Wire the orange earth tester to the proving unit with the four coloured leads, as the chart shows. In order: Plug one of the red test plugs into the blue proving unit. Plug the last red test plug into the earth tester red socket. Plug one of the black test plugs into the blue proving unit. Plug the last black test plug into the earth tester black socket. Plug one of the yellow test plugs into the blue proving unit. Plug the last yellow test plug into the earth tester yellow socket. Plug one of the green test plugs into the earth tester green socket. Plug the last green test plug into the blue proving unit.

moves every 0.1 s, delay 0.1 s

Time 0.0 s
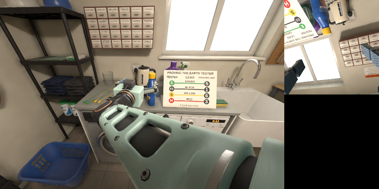C530 R497546365523507597403498523138e530513230

hold
Re505499504
Re513497511
Re517496516
Re517496517
Re516497517
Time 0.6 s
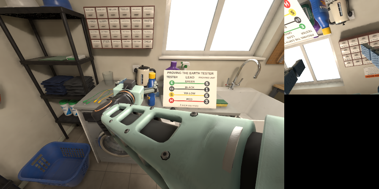C530 R497546364522507597403498523138e535512234

R500500500e515497517
Re514498517
Re514498517
Re513499517
Re513499517
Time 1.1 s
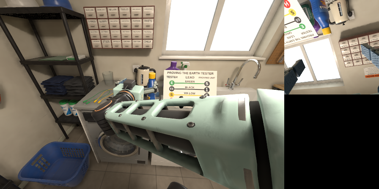C530 R497546365522507597403498523138e543511243

Re512500517
Re512500518
Re512501517
Re511501518
R500499500e511502519
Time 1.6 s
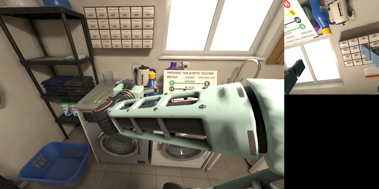C530 R497546365522508597403498523138e550511253

Re511502519
Re511503520
Re511503521
R500500500e510504522
R507498507e514506515
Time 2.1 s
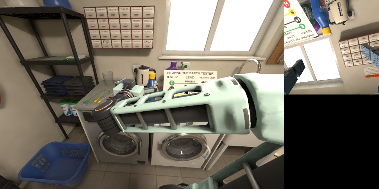C530 R497546365522508597403498523138e557512263

R519495519500499501500e520509504
R530492530499498501500e525512496
R535492535499498501500e525514494
R537491538499499502500e523514494
R538490539498499502500e518511496
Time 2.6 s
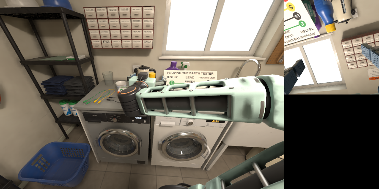C530 R510543379520509597402497521138e567517266

R538490539e513507498
R538490539498500501500e508505501
R537490539498501501500e502502505
R538490540497502501500e498499509
R537490540497503500500e493496513
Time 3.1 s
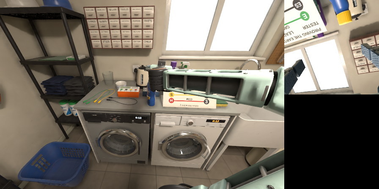C530 R530538401521514597403495522138e573521266

R537490540497505500500e489494516
R536490539496506500500e484492521
R536489539495507500500e482492525
R537487540495508500500e488499534
R537487540494510500500e493505542
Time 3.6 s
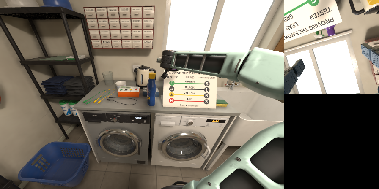C530 R550533423532523592406498533138e566517277

R538486538492511501500e494510548
R538484535490510503500
R538484528488506505500
R536486521489501506500
R534487516491499506500
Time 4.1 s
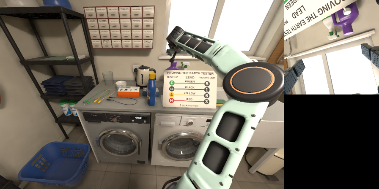C530 R571526442543542580411502547138e563524303

R531489513493497505500
R525493511495496504500
R515496505498497502500
R505498502
hold
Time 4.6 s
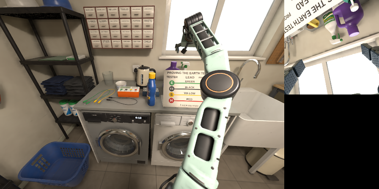C530 R583522447535554577409500541138e558534320

hold
hold
R500499500
R502497499500501497500
R505493497500501494500
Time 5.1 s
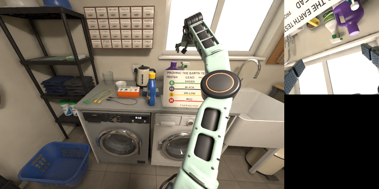C530 R584521447536553577409500542138e559533320

R507490495500500492500
R510487494500501489500
R512484493500501486500
R513479491500501482500
R513475488499501479500e504493488
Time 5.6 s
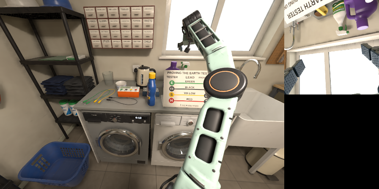C530 R589514444547544577412520543138e559531317

R512472488498501477500e503493488
R510470487498502474500e502491485
R508467485498502471500e502490482
R504464485497501468500e502488480
R499463484495502466500e500488479
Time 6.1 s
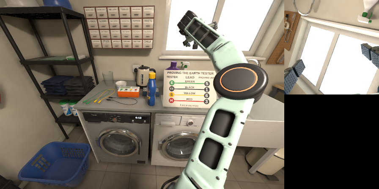C530 R594498437565518574434561544138e561526309

R492463484493502463500e498488479
R485466486492502461500e497488477
R479470487490502458500e496487476
R471477489488502456500e494487475
R463486492487501456500e491487475
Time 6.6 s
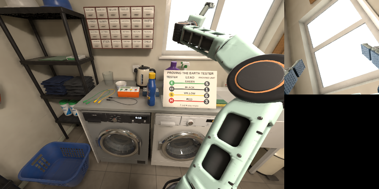C530 R587480429565478573496595532138e560519296

R457495495486500456500e489487473
R457505497486497460500e488488473
R464511497487494470500e487489473
R475510497490492484500e488491475
R482504496493490495500e488492478
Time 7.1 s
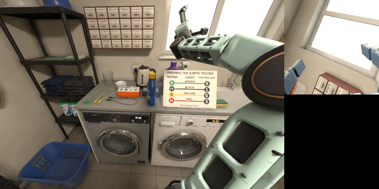C530 R566480426537459583560579513138e553512282

R487498495495488505500e488493479
R489495494496487511500e488494481
R487492493496487514500e488495483
R485493494496487516500e487496485
R483495494496487517500e486496487
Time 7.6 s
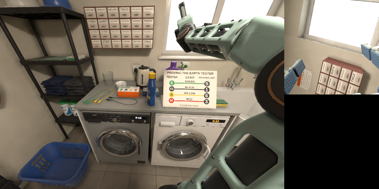C530 R558479422521470593544588518138e547509271

R480499496494487517500e485496489
R478503496493487517500e485496491
R476507497492488516500
R476511498490489517500
R474514498489489517500
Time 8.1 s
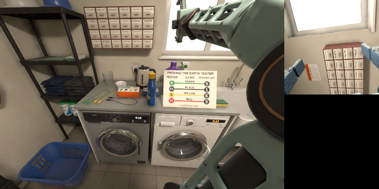C530 R547480420505488599510599512138e539507265

R474517498489490517500
R475520499488491517500
R476522499486492518500
R477524498486493517500
R479526497485494517500e490500506
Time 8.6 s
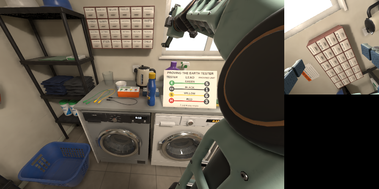C530 R533490419489511599476596487138e530506265

R480527497484494517500e488500509
R482528496484495517500e490500510
R483526495485496516500
R485525494485497516500
R486524493484497515500
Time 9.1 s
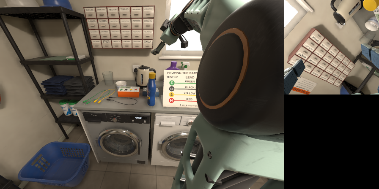C530 R522505416473532591450576458138e526505269

R488523492484497515500
R490521491485498514500
R491519490486499513500
R492516490486499512500
R494514490486499512500
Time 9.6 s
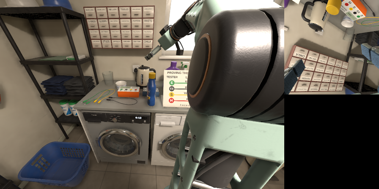C530 R516516411459548578435545438138e525506274

R495513491488499511500e504501508
R495512490489499510500
R496511488488499510500
R497509489488499510500
R497507491491499508500
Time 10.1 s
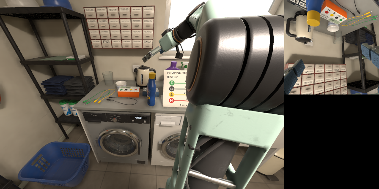C530 R514522405448555566430517431138e526506278

R498505493493500506500
R499503494494500505500
R499503495495499503500
R500503496496500502500
R500501497498500502500
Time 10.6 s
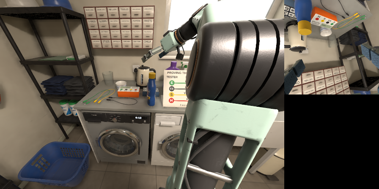C530 R513525402443557559430502429138e526507280

R500500498499500501500
hold
hold
hold
B500497500
B499494500
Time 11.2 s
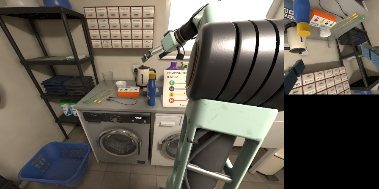C530 R513525401442557558429500429138e527507280

B499490500
R500500500 B498486500
B498482500
B498479500
B498475500
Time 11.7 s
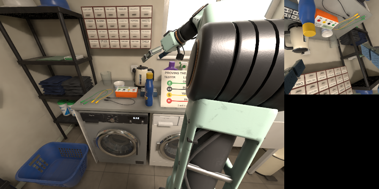C530 R513525401442557558429500429138e527507280

B497473500
B496470500
B496468500
B496467500
B496465500
